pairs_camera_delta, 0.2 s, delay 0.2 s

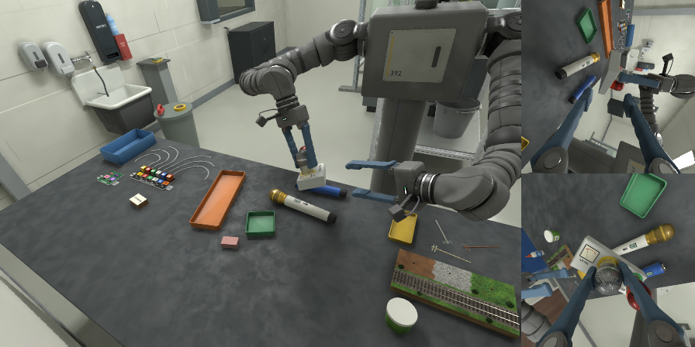R 132 -33 810, 32 92 22, -49 -3 87, 41. L 246 14 703, -55 -9 83, -30 -91 -29, 62. Camera 661, -11 -79 -60

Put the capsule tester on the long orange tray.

R: position x=-110 y=+6 z=+41 rotation rx=+8.2 ry=-0.6 rz=+4.4 grip=-9 | L: position x=+48 y=-12 z=-47
